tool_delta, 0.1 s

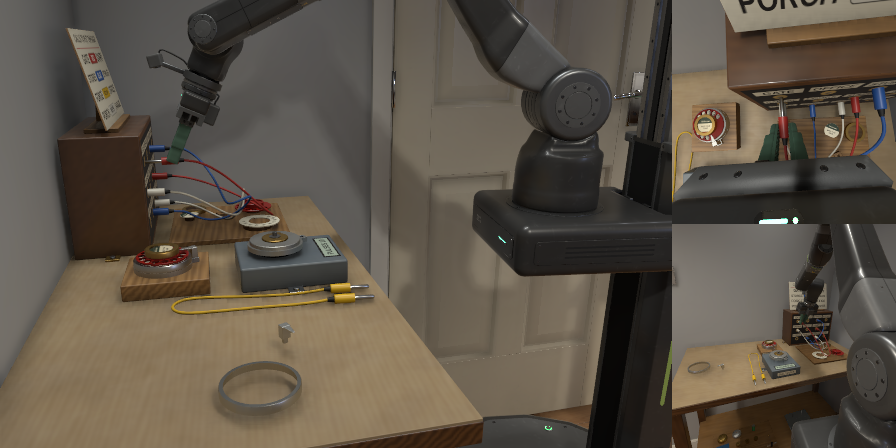R -296 194 1049, -41 91 -10, -24 0 97, 13. Base. Camera 363, 0 30 95, 100 1 0

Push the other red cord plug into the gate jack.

R510500505500500500487 B500500500
